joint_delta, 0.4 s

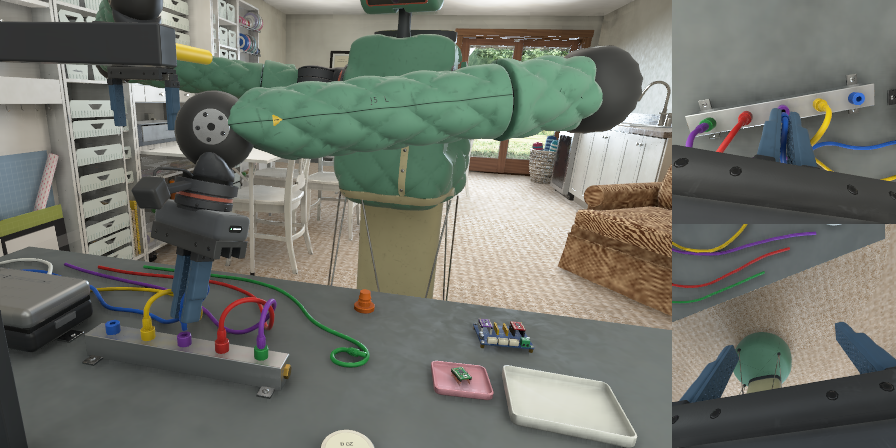R joints 104 66 -90 119 -79 98 -127, 651 -353 259, 0 0 -100, 0 -100 0, 110. L joints 92 18 -98 79 82 -72 48, 931 -61 73, 25 -7 -97, -26 -96 0, 8. Torso joints 531. Camera 1302 242 316, -91 -30 -28, -33 94 4

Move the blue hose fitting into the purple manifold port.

L499498500497500500499492
